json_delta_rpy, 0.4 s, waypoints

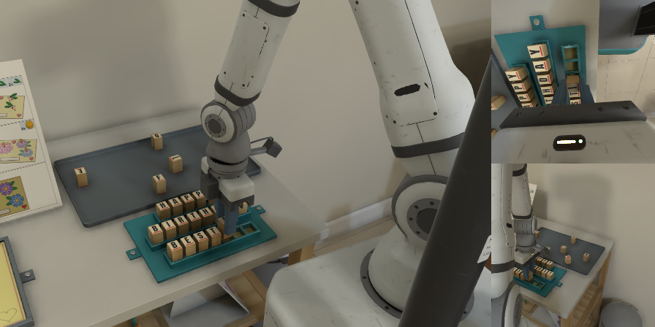R 351 181 55, -1 0 -100, -100 -8 1, 23. Base. Camera -284 480 670, 73 -38 -57, -43 -90 5

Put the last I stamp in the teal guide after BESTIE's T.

{"arm": {"position": {"x": 0.0, "y": -0.7, "z": -9.6}, "grip": 0.13}, "base": {"forward": -0.1, "left": 0.0, "turn_left": 0.0}}
